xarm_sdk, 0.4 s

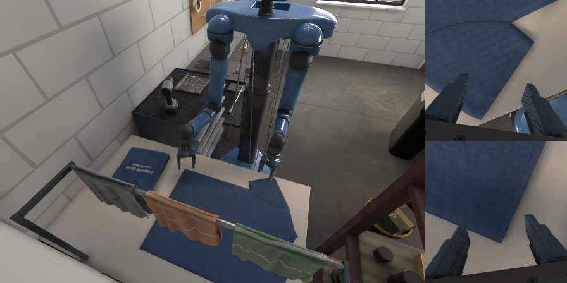R 559 -254 888, 37 7 -93, 55 -82 16, 74. L 447 197 879, 38 -7 -92, -55 -82 -17, 73. Base. Camera 1180 174 1902, -63 -26 -74, -36 93 -2
right.set_servo_cartesian([558.5, -254.2, 887.9, 169.9, -20.0, 37.5])
right.set_gripper_position(669)
left.set_servo_cartesian([446.8, 197.0, 879.5, -169.7, -20.5, -37.6])
left.set_gripper_position(660)
base.move(0.0, 0.0, 0.0)

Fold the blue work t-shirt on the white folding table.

right.set_servo_cartesian([565.5, -238.4, 871.0, 174.8, -24.9, 21.8])
right.set_gripper_position(642)
left.set_servo_cartesian([450.8, 219.3, 867.3, -174.6, -25.5, -21.9])
left.set_gripper_position(633)
base.move(0.1, 0.1, 0.0)
